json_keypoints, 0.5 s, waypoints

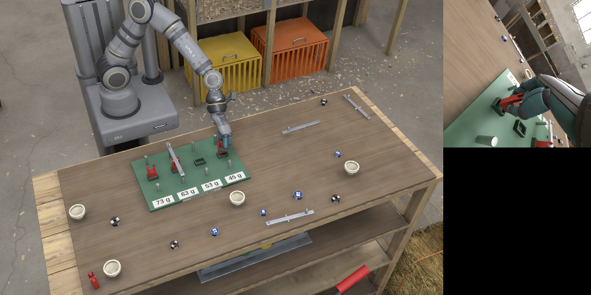R 428 258 73, 3 -16 -99, 100 0 3, 9, tips 13 28 104, 20 50 106, 6 50 105. Base. Camera 1422 -141 1160, -65 26 -72, 38 93 -1
{"arm": {"points": [423.9, 276.8, 191.1, 413.4, 257.8, 72.2, 442.6, 257.9, 73.2], "thumb": [12.9, 28.4, 104.4], "index": [19.9, 50.1, 105.5], "middle": [5.6, 50.3, 105.0]}, "base": [0.0, 0.0, 0.000]}

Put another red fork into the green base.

{"arm": {"points": [421.8, 278.2, 176.0, 417.9, 258.7, 57.2, 437.9, 258.6, 58.3], "thumb": [14.6, 42.0, 99.3], "index": [19.2, 42.6, 103.2], "middle": [4.9, 44.7, 102.5]}, "base": [0.1, -0.2, 0.000]}
